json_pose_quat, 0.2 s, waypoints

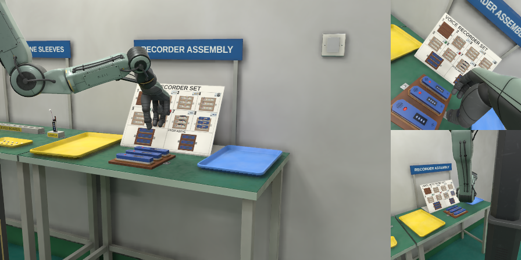R 264 -525 153, 0 0 -100, 90 -44 0, 40, tips 19 27 149, 30 86 150, 8 86 150, -13 48 79. Base. Camera -1120 -633 399, 98 -3 -19, -3 -100 1
{"arm": {"position": [0.264, -0.525, 0.153], "rotation": [0.000, -0.848, -0.530, 0.001], "gripper": 0.040, "thumb": [0.019, 0.027, 0.149], "index": [0.030, 0.086, 0.150], "middle": [0.008, 0.086, 0.150], "ring": [-0.013, 0.048, 0.079]}, "base": [0.000, 0.000, 0.000]}

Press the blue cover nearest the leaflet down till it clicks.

{"done": true}
